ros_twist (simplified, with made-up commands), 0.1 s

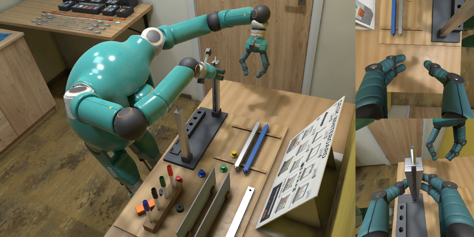R 405 161 242, 1 79 -61, 100 -2 -1, 17, tips 0 -18 144, 12 16 146, -12 16 146. L 514 289 184, 2 -42 -91, -100 1 -2, 37, tips 0 28 145, 12 -27 146, -12 -27 146. Base. Camera 901 -824 980, -45 61 -65, 86 48 -14

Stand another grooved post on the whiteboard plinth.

right_twist: {linear: {x: -0.020, y: -0.008, z: -0.015}, angular: {x: 0.11, y: 0.02, z: -0.01}}
right_gripper: {position: 0.002}
right_thumb: {thumb_x: 0.000, thumb_y: 0.000, thumb_z: 0.000}
right_index: {index_x: 0.000, index_y: 0.000, index_z: 0.000}
right_middle: {middle_x: 0.000, middle_y: 0.000, middle_z: 0.000}
left_twist: {linear: {x: 0.000, y: 0.000, z: 0.000}, angular: {x: 0.00, y: 0.00, z: 0.00}}
left_gripper: {position: 0.037}
left_thumb: {thumb_x: 0.000, thumb_y: 0.000, thumb_z: 0.000}
left_index: {index_x: 0.000, index_y: 0.000, index_z: 0.000}
left_middle: {middle_x: 0.000, middle_y: 0.000, middle_z: 0.000}
cmd_vel: {linear: {x: 0.000, y: 0.000}, angular: {z: 0.00}}
